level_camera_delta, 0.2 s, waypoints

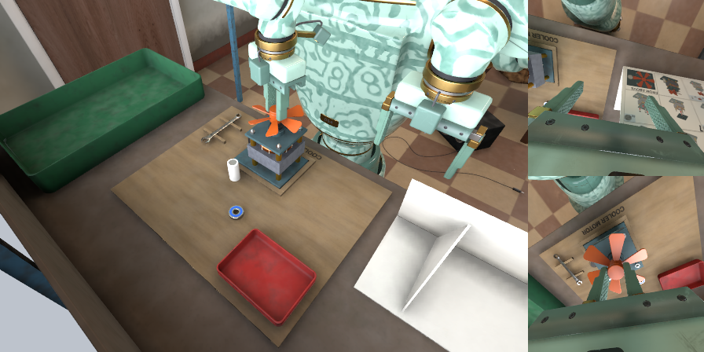R 12 380 496, 0 100 0, 56 0 -83, 26. L 236 367 355, 0 100 0, 75 0 -66, 110. Base. Camera 1375, -2 76 65, 100 3 0

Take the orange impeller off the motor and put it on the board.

R500494500500500500490 L500500500 B500500500
